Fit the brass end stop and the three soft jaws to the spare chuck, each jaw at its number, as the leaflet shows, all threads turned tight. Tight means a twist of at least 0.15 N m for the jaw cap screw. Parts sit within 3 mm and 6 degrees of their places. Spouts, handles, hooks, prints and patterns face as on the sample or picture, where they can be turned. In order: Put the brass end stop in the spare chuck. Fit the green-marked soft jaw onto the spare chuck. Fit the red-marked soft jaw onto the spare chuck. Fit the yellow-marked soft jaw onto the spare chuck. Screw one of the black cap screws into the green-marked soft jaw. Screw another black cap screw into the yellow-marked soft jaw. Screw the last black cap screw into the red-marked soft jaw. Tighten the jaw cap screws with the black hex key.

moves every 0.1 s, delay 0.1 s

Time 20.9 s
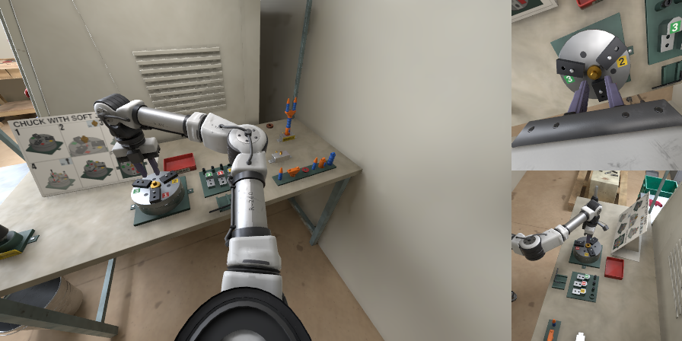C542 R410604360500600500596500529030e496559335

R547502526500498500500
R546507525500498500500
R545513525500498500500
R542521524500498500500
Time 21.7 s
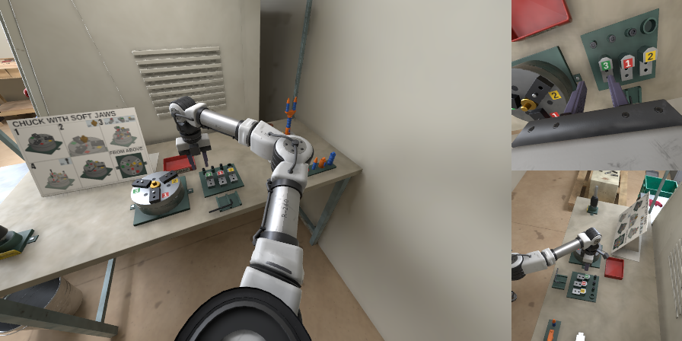C542 R447616380500600500594500534039e524568332

R506523503
R502515501
R500506500
hold
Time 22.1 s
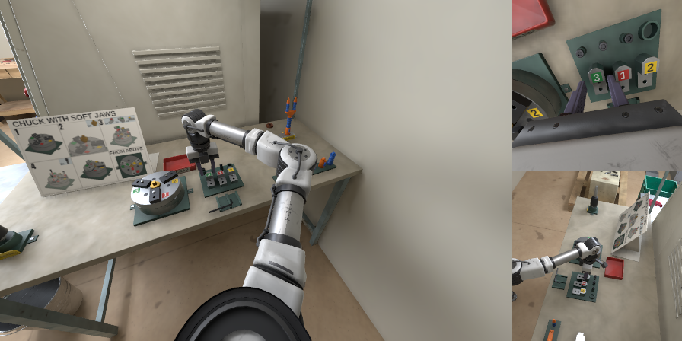C542 R450625382500600500594500534039e526571332

hold
hold
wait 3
R501506501500499500500
R501512502
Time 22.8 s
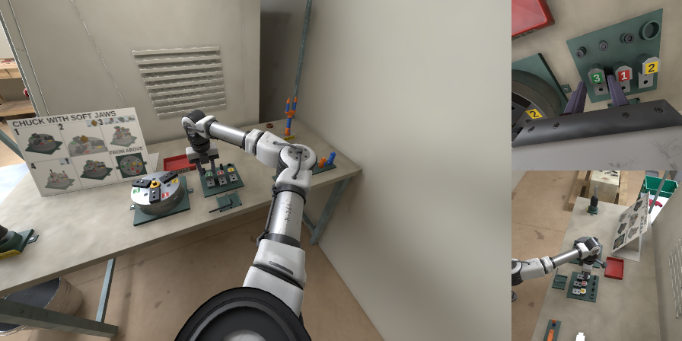C542 R450625381500600500594500534039e525571332

R501514501
R500513500500500500461
R500508500
hold
